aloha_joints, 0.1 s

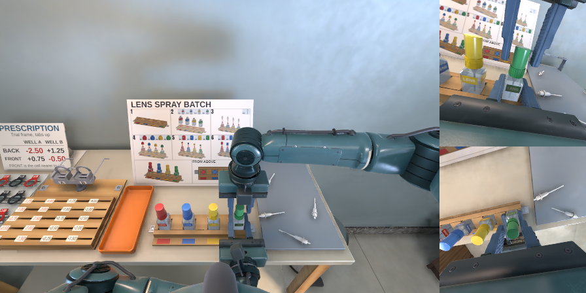R joints 80 25 -94 104 81 -84 79, 403 -53 906, -2 0 -100, 1 -100 0, 36. L joints 31 5 -98 89 -54 -94 -80, 406 -52 849, 100 2 -7, 2 -100 0, 31. Torso joints 424. Base. Head 0 40. Camera 114 0 1361, 76 0 -64, 0 -100 0
[0.546, 0.089, -1.719, 1.549, -0.947, -1.646, -1.398, 0.28, 1.399, 0.439, -1.644, 1.814, 1.406, -1.470, 1.376, 0.32, 0.424, 0.000, 0.000, 0.000, 0.001, 0.700]

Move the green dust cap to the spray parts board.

[0.547, 0.089, -1.719, 1.549, -0.947, -1.647, -1.398, 0.21, 1.401, 0.439, -1.643, 1.815, 1.408, -1.472, 1.376, 0.13, 0.424, 0.000, 0.000, 0.000, -0.001, 0.700]
